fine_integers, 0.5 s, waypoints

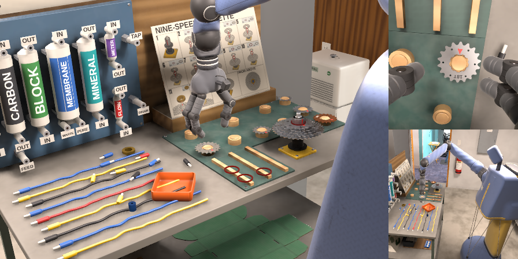R 765 -324 917, -1 0 -100, 20 98 -1, 72, tips 0 -48 177, 15 46 178, -15 47 178. Camera -172 675 1521, 65 -64 -41, -72 -69 -5
76482,-32434,91714,-3182,-31111,95,7210,0,-4804,17659,1517,4644,17813,-1517,4668,17789

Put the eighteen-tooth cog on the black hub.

77646,-31302,89914,-3154,-31210,35,7216,0,-4763,17627,1517,4696,17812,-1517,4659,17796
